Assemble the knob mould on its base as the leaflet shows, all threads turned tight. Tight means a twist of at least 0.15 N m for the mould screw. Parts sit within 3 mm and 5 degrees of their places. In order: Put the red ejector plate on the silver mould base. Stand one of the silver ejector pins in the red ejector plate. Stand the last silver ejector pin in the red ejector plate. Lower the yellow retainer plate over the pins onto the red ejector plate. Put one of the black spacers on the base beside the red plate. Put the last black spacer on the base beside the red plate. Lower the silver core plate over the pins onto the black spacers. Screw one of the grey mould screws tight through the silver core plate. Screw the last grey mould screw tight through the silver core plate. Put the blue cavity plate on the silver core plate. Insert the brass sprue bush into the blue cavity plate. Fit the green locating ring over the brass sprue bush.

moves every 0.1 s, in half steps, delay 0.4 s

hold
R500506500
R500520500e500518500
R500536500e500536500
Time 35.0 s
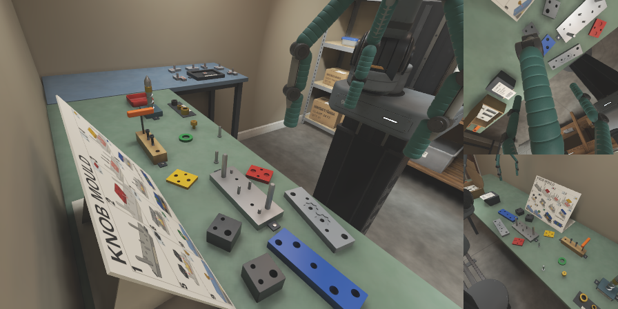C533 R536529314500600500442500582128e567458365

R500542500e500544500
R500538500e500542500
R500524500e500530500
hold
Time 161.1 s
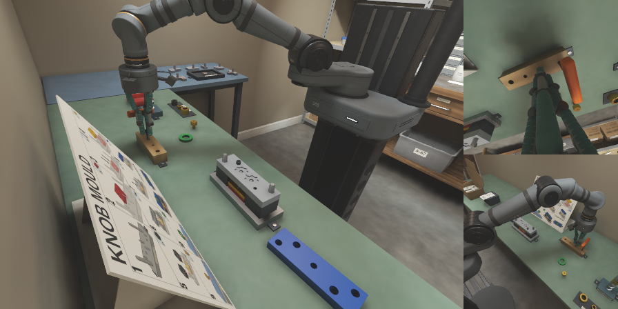C533 R437592421500600500418500557011e493501428

R520430484500494500500
R541434467502484500500
R563454448502470500500
R580476437500456498500
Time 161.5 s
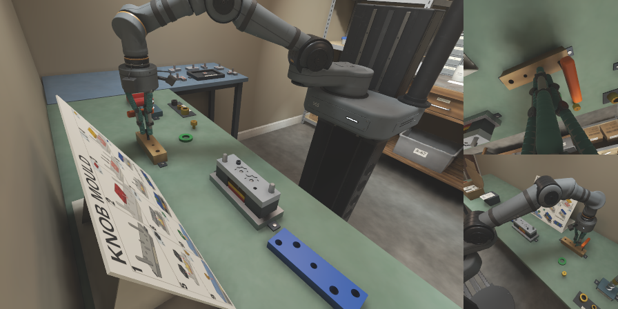C533 R437591421500600500418500557011e493501428

R585488433500448498500
R584488435500446498500
R582488434500444498500
R580488437500442498500
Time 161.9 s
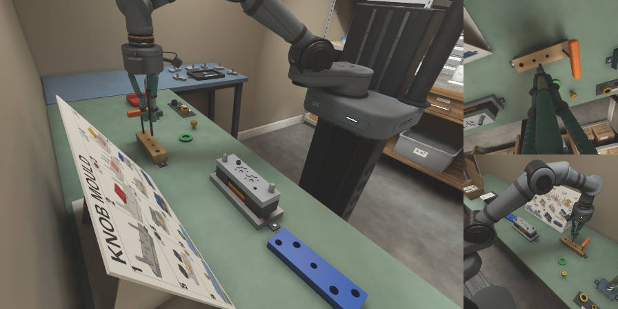C533 R444577415499600500412499547011e501488425

R577490439500442498500
R577490439500442498500
R577490439500444498500
R575488438500444498500
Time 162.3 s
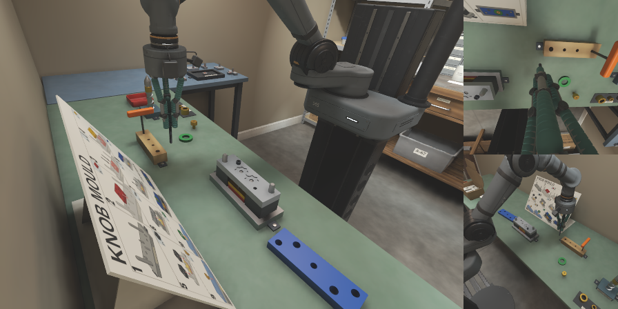C533 R462575400499600500400499509011e514476417

R575488440500444498500
R575490438499442498500
R578490437499442498500
R580488437500444498500
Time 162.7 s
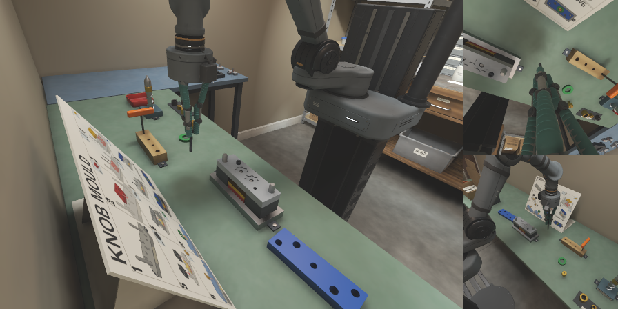C533 R479573387499600500406499466011e525470411

R580488437500446498500
R580490437500450500500
R570492443498456500500e542492473
R559494453499464498500
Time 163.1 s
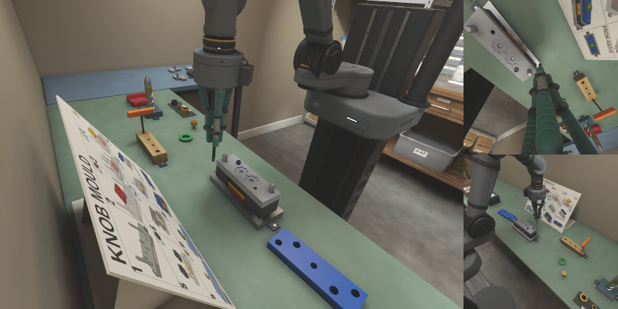C533 R495570374499600500428499430011e535466406

R541506467500474498500
R526516478500480500500
R513514491
hold
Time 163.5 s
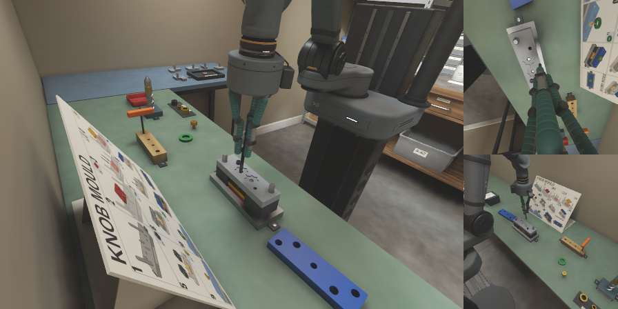C533 R512568361499600500459499409011e545464401

hold
hold
hold
R500504500
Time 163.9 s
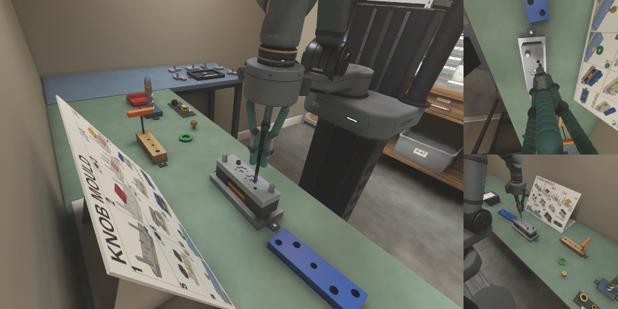C533 R519570356499600500473500404011e547464397

R500508500500500498500
R500510500
R500510500
R502510500
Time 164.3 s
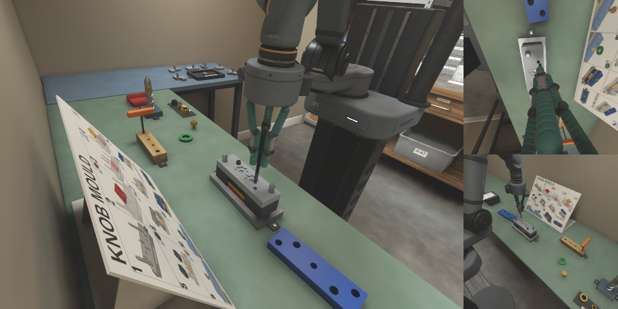C533 R519570356500600499473499404011e547464397

R502510500
R502510500502500500500
R500512500
R500512500
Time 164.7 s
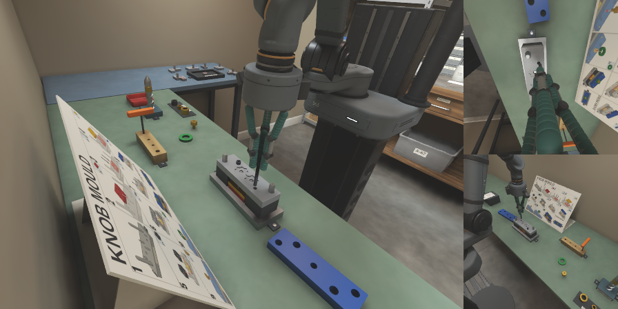C533 R519572356500600500473500404011e546465396

R500510500
R500510500
R500510500
R500510500
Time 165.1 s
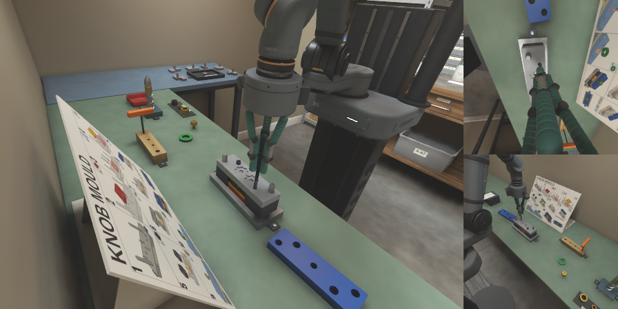C533 R519575356500600501473501404011e546466395

R500510500
R500512500
R500512500
R500510500
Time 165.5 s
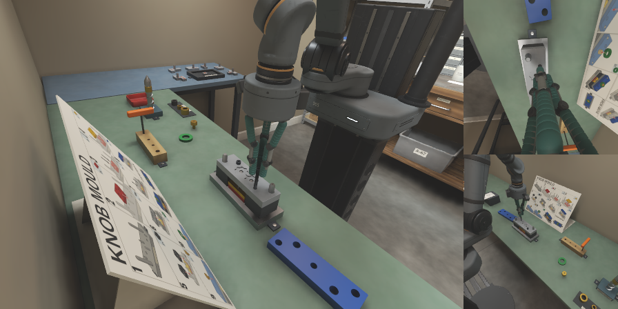C533 R519577356500600501473501404011e545466394

R500510500
R500510500
R500510500
R500510500
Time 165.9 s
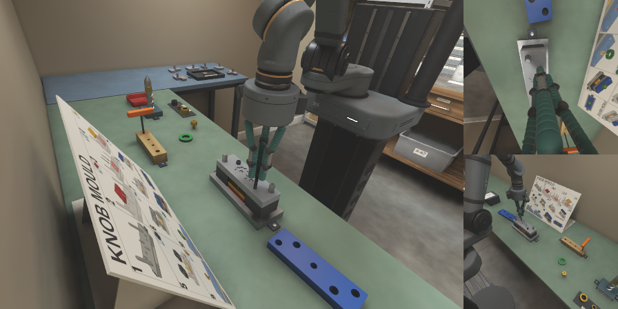C533 R519579356500600501473501404011e544467393

R500512500
R500512500
R500512502
R500510502
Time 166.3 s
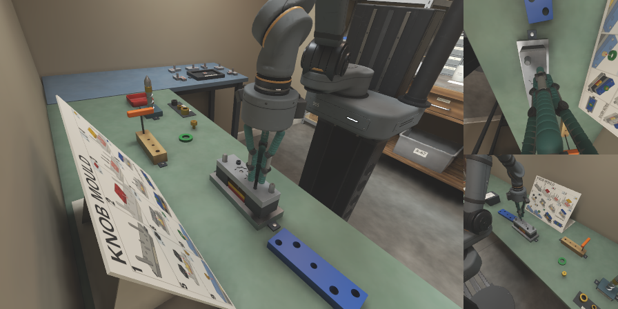C533 R519582356500600501473501404011e544468392

R500510500
R500510500
R500510500
R500510500
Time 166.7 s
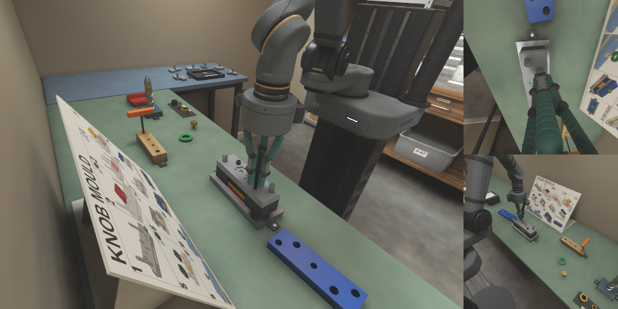C533 R519584356500600501473501404011e543469390

R500510500
R500512500
R500510500
R500506500
